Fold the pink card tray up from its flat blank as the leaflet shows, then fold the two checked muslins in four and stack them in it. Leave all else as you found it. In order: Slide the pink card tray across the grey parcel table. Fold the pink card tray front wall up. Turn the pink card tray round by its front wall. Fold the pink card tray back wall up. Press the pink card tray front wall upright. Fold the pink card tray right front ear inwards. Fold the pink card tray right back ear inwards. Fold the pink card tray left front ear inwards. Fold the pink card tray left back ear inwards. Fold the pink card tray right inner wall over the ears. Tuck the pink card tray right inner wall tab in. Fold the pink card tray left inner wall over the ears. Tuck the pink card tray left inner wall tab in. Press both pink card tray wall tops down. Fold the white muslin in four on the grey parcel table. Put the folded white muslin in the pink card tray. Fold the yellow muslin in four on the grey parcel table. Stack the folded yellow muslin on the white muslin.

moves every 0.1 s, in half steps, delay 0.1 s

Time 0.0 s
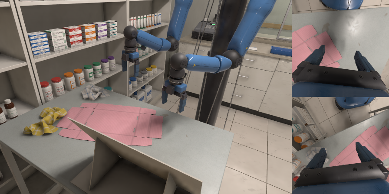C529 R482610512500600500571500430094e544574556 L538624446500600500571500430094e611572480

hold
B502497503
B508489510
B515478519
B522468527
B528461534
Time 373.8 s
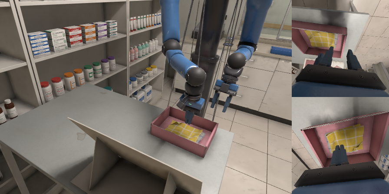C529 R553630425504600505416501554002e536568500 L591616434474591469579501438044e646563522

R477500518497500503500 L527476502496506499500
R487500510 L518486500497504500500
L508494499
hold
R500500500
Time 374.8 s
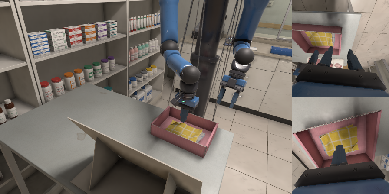C529 R549631428503600504421500561000e535569505 L595612434473591467577500436047e642561527

R495516509499534502500
R495516509499536502500
R494516508499534502500
R494518508499534502500
R494518508499536502500
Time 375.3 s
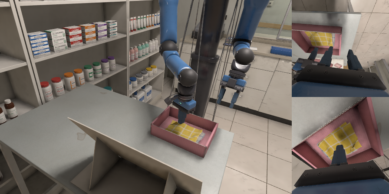C529 R548636430502600502445500583000e534571508 L595612434473591467577500436047e642561527

R494516508499536502500
R494516508499534502500
R494516508500534503500
R492516509500534503500
R492518509499534502500
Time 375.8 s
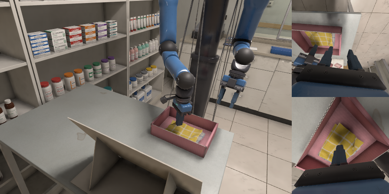C529 R546641432501600501476500597000e534571510 L595612434473591467577500436047e642561527

R494518511499532502500
R495516512499528502500
R497514513500518500500
R497514519
R498514522
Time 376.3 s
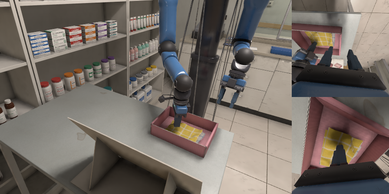C529 R544646436500600500497500600000e533572514 L595612434473591467577500436047e642561527

R499512520
R499510520
R499508520
R500504518
R500504518
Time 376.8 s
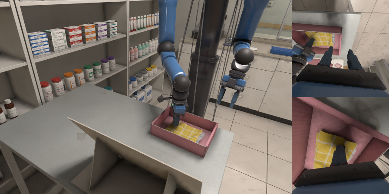C529 R544648442500600500497500600000e532573519 L595612434473591467577500436047e642561527

R499506520
R499504517
R500504516
R500504513
R501502508
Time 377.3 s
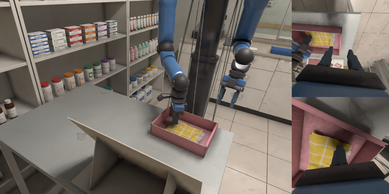C529 R544650446500600500497500600000e532574524 L595612434473591467577500436047e642561527

hold
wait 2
R499500502
R499504502
R500506500
R500506500
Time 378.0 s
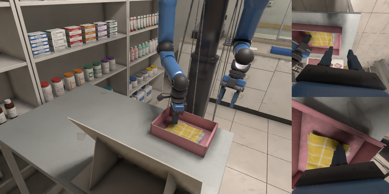C529 R544650447500600500497500600000e532574524 L595612434473591467577500436047e642561527

R500506500
R500504500
R500502500
R500502500
hold
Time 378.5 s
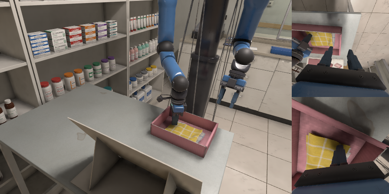C529 R544652447500600500497500600000e532574524 L595612434473591467577500436047e642561527

hold
R500492500
R500484500
R498472499
R497458500
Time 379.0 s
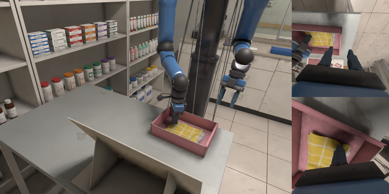C529 R544647447500600500497500600000e532574524 L595612434473591467577500436047e642561527

R494448501
R493444499
R494450498
R497466497
R498482499
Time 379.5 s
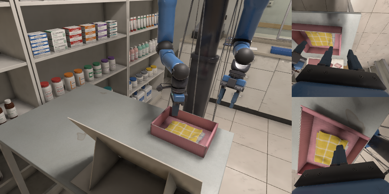C529 R542635446500600500497500600000e531574526 L595612434473591467577500436047e642561527

hold
hold
hold
R495490503496506502510 L498498499500500500504
R485478508493510502518 L498494496500500500511
R477466515492514504500 L497490495
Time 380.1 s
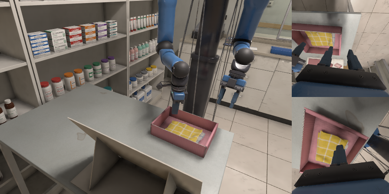C529 R541632447499600497501503600003e531575528 L595612434473591467577500436047e642561527

R472458518491516505527 L495488493500500500517
R471456520488518505500 L495488493
R469456518488520505512 L494488492500500500507
R462462523489522504500 L495488491
R454470527487522503511 L498488490500500500505
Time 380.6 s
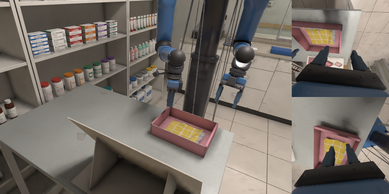C529 R533621452494599488516513598042e530575539 L594609432473591467577500436070e641563524

R449474530487524503500 L499488492
R446476533489524501512 L499488492500500500505
R445478532487524500500 L498488490
R445478532486524501511 L499490492500500500506
R445476532486526501500 L499490492
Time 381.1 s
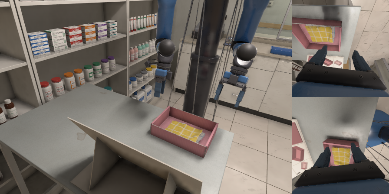C529 R517613461489597476540526588076e532573553 L594606429473591467577500436086e639565521

R445476532487526500512 L498488490500500500505
R448478532489524501500 L498488490
R449478530487524503506 L499490492500500500503
R457482524489520501500 L501492493
R469488518492514501500 L499494494
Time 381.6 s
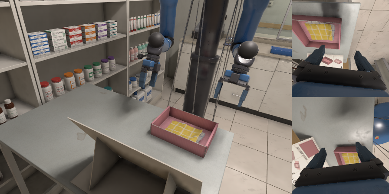C529 R503607470483593468559536573094e539571561 L593603427473591468577500436094e638566519

R484494510
hold
hold
hold
hold
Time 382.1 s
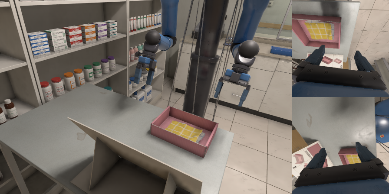C529 R501606471482593467560537570094e541570562 L593603426473591468577500436094e637566518

hold
hold
hold
hold
hold
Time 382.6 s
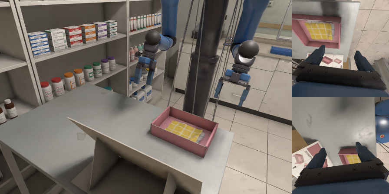C529 R501606471481593467560537570094e541570562 L593603426473591468577500436094e637566518

hold
hold
hold
hold
hold
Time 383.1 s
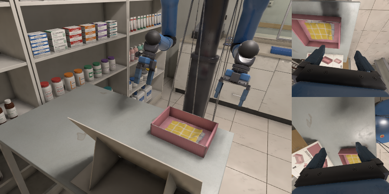C529 R501606471481593467560537570094e541570562 L593603426473591468577500436094e637566518

done
